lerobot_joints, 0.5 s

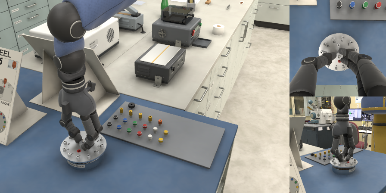R joints 88 3 -113 65 -68 8 -17, 881 87 69, 0 1 -100, -99 17 0, 8, tips 0 -15 175, 15 11 177, -15 19 177. Torso joints 869. Base. Camera 490 667 659, 27 -79 -55, -95 -32 0
{"j1.pos": 88.4, "j2.pos": 3.2, "j3.pos": -113.5, "j4.pos": 64.5, "j5.pos": -67.6, "j6.pos": 8.4, "j7.pos": -16.8, "grip.pos": 5, "thumb_x.pos": 0.0, "thumb_y.pos": -15.0, "thumb_z.pos": 175.3, "index_x.pos": 15.2, "index_y.pos": 11.0, "index_z.pos": 176.8, "middle_x.pos": -15.2, "middle_y.pos": 19.4, "middle_z.pos": 177.5, "t1.pos": 869.4, "forward.pos": 0.0, "left.pos": 0.0, "turn_left.pos": 0.0}

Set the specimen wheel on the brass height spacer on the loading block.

{"j1.pos": 88.9, "j2.pos": 3.0, "j3.pos": -114.2, "j4.pos": 64.8, "j5.pos": -67.5, "j6.pos": 8.8, "j7.pos": -19.8, "grip.pos": 0, "thumb_x.pos": 0.0, "thumb_y.pos": 5.2, "thumb_z.pos": 166.0, "index_x.pos": 15.2, "index_y.pos": 1.9, "index_z.pos": 173.5, "middle_x.pos": -15.2, "middle_y.pos": -4.6, "middle_z.pos": 166.5, "t1.pos": 869.5, "forward.pos": 0.0, "left.pos": 0.0, "turn_left.pos": 0.0}
